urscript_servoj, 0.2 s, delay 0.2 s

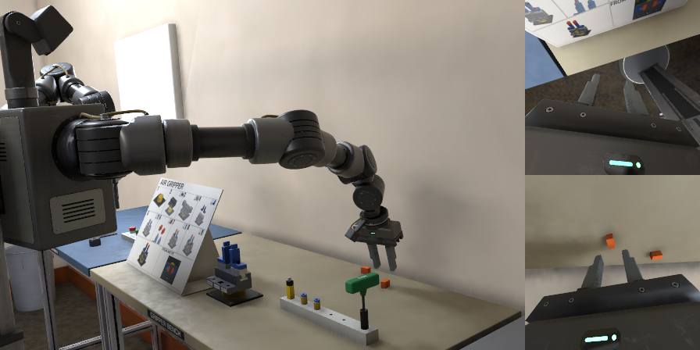R joints 90 38 -121 49 -48 14 -68, 696 -493 61, 30 -1 -95, 2 100 0, 34. L joints 120 27 -110 139 -66 13 155, 371 183 227, 0 0 -100, -71 -70 0, 44. Torso joints 764. Base. Camera -523 -1140 500, 76 64 -14, 64 -77 -7
servoj([1.5672, 0.6611, -2.1159, 0.8591, -0.8373, 0.2428, -1.1871]) # right
rq_move(175) # right
servoj([2.0917, 0.4724, -1.9178, 2.4309, -1.1596, 0.2306, 2.7067]) # left
rq_move(154) # left
set_torso([0.764])
set_base([0.000, 0.000, 0.0000])

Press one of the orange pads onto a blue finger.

servoj([1.5349, 0.6586, -2.1091, 0.8518, -0.8068, 0.2274, -1.1850]) # right
servoj([2.0910, 0.4728, -1.9181, 2.4296, -1.1595, 0.2312, 2.7053]) # left
set_base([0.000, 0.000, 0.0003])
